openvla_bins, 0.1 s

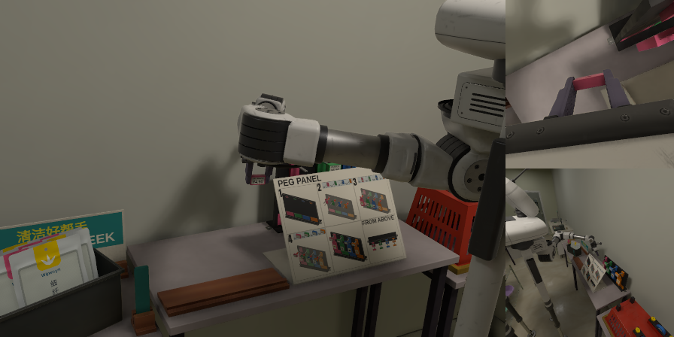R 13 26 1423, -13 76 64, 97 -4 24, 41. Base. Camera 702, 4 -94 -34

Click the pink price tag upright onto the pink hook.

147 121 125 128 122 126 3 128 128 128
